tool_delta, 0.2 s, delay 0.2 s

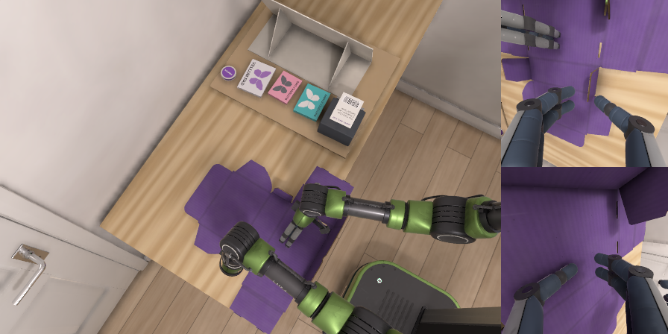R 116 1318 232, -38 79 -48, -48 -61 -63, 24, tips 0 -19 143, 12 23 147, -12 23 147. L -25 1236 174, 18 94 29, -50 34 -79, 28, tips 0 23 146, 12 -22 147, -12 -22 147. Base. Camera 2144, 0 94 33, 100 0 0

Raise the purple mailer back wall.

R505489513500501501538t500462504i500500500m500500500 L504505530500499498487t500493500i500507500m500505500 B500500500
